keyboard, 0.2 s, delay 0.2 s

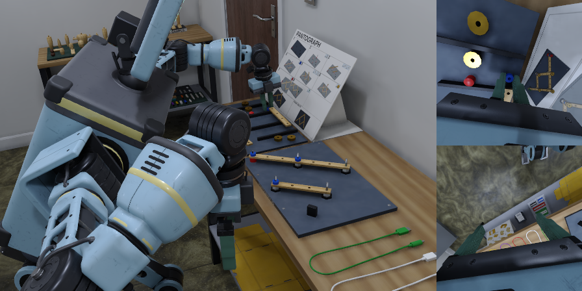R -21 513 613, 0 100 -1, 3 1 100, 110. L 134 725 1615, 11 99 4, 95 -11 30, 16. Base. Camera 744, -4 48 88, 100 8 0

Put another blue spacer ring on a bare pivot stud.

L> r27 s3 k1 j2 x16
